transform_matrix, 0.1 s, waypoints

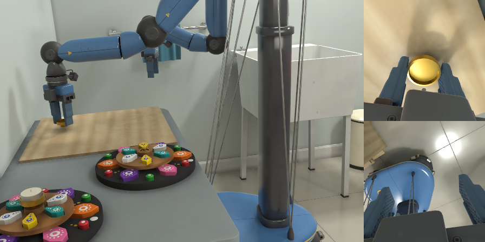R 363 -318 879, 0 0 -100, -17 -99 0, 94. L 646 239 839, 0 0 -100, 83 -56 0, 44. Base. Camera 267 1516 1207, -1 -95 -30, -100 3 -6
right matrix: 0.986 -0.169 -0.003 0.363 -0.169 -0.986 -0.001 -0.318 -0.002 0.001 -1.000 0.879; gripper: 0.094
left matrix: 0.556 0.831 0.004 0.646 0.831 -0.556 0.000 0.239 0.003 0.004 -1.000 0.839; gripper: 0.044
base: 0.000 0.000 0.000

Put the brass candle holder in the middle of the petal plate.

right matrix: 0.987 -0.161 -0.005 0.363 -0.161 -0.987 0.001 -0.318 -0.005 0.000 -1.000 0.879
left matrix: 0.555 0.832 -0.004 0.642 0.832 -0.555 0.004 0.241 0.001 -0.005 -1.000 0.854; gripper: 0.036
base: 0.000 0.001 0.000
